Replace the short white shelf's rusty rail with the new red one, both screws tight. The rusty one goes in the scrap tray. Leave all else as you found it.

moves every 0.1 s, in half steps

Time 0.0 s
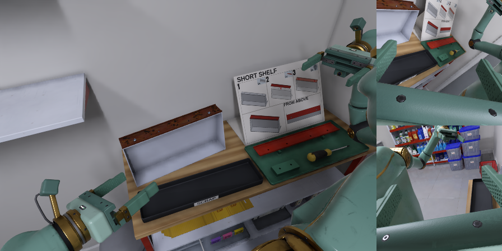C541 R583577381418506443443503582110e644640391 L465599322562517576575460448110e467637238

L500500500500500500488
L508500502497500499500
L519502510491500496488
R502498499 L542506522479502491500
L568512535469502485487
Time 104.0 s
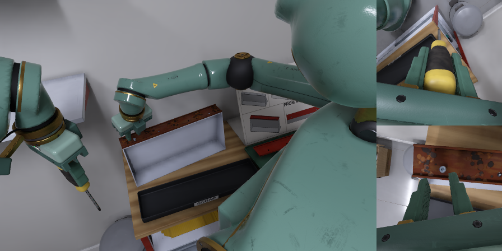C541 R445627383475593527572500569027e529570382 L434592319500600500414500552029e418554251

R498504505500500500497 B500500500
R496510509
R493518516
R491524521501502502495
R492522518
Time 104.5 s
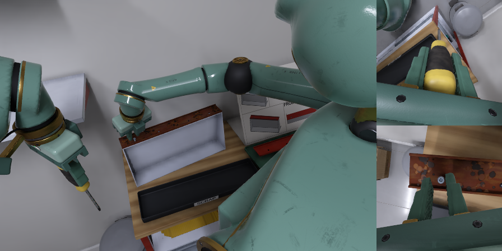C541 R443632387475593527572500569019e528573381 L434592319500600500414500552029e418554251

R496520509
R499514503
R501508502
hold
R502502499
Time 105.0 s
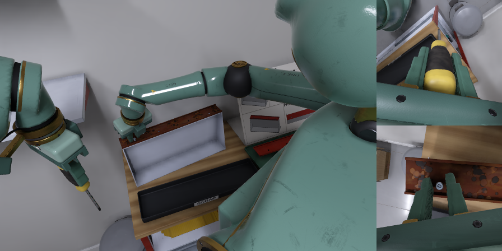C541 R442634388474593527573500569019e528575380 L434592319500600500414500552029e418554251

R501500497500500500493
hold
R500498500500500500495
hold
hold
hold
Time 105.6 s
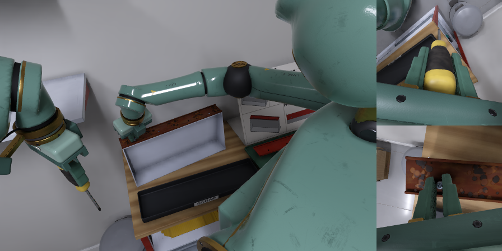C541 R442635388475593527573500569010e528575380 L434592319500600500414500552029e418554251

R500498500501492502497
R500498500501486502497
R500500500500482500497
R500500500499478498497
R500500500500478500497
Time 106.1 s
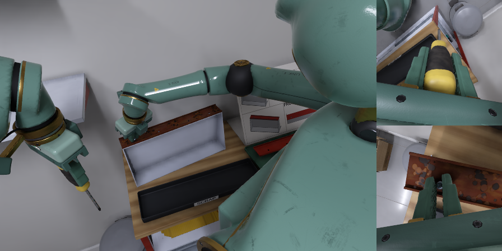C541 R442634388471593523561500579010e530575382 L434592319500600500414500552029e418554251

R500500500500484500497
R500498500500490500497
R500496500500496500497
R501494502500500500497
R501492502500500500497
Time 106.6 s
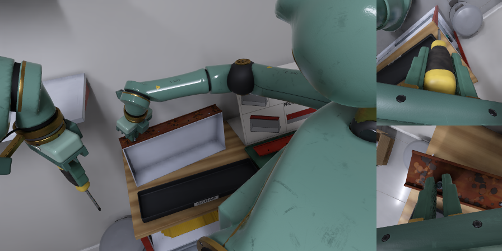C541 R442634388469593521556500583010e531575383 L434592319500600500414500552029e418554251

R502488499503500501497
R501484497501500502497
R502484499500500500500
R502486499499500498497
R500492500
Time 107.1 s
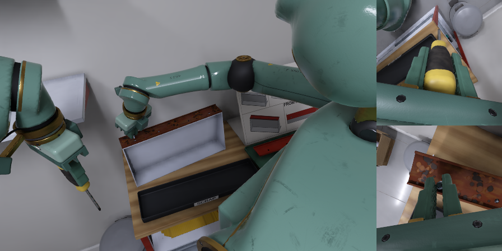C541 R442630388469593521556500583010e531573384 L434592319500600500414500552029e418554251

hold
R502500499500500500497
R501498497501500502497
R502498499
hold
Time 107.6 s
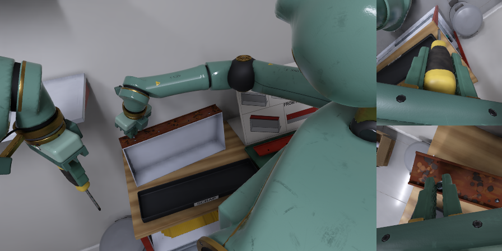C541 R442630388469593521556500583010e531573384 L434592319500600500414500552029e418554251

hold
R502494499
R503488498
R509482492
R520480487
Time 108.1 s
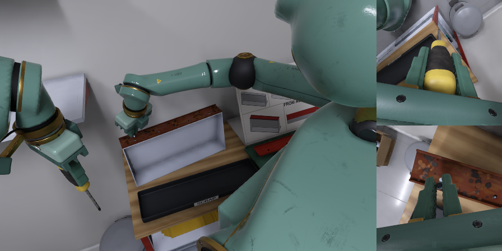C541 R443628387469593521556500583010e532572385 L434592319500600500414500552029e418554251

R537480477
R557484466
R571496467499496498500
R582508475499492498500
R596522488499488498500
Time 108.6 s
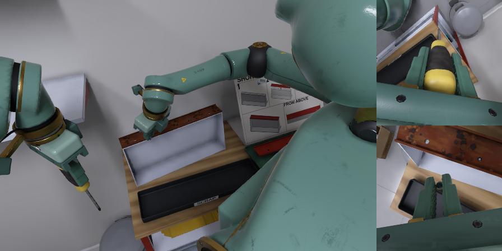C541 R461626379468592520553500585010e543569395 L434592319500600500414500552029e418554251

R608534497499486498500
R617542501499484498500
R621544499499482498500
R624544500501482497500
R624546500501482497500
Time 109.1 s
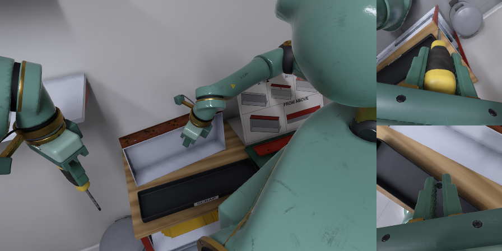C541 R492637379465592515539500592010e570574407 L434592319500600500414500552029e418554251

R625546501499482498500
R625546501499480498500
R620550506501480497500
R615554509501482497497
R613558514499482498500
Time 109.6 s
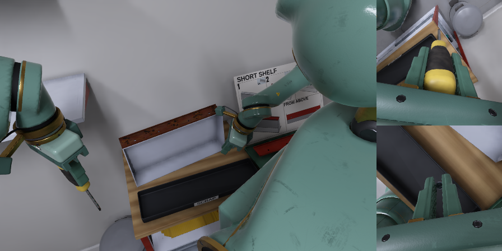C541 R524650380464593509523500597010e604579407 L434592319500600500414500552029e418554251

R614560519499482498497
R622560517499480498497
R628556511499480498497
R633546501501482497497
R635538491501482497497
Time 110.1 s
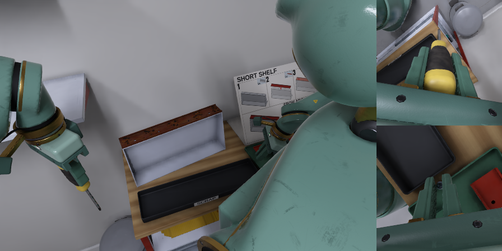C541 R558664383463593502506500600010e637576393 L434592319500600500414500552029e418554251

R624528481499482498500
R609518478499486498500
R580512483500490500497
R549508489500492500497
R523504496499496498497
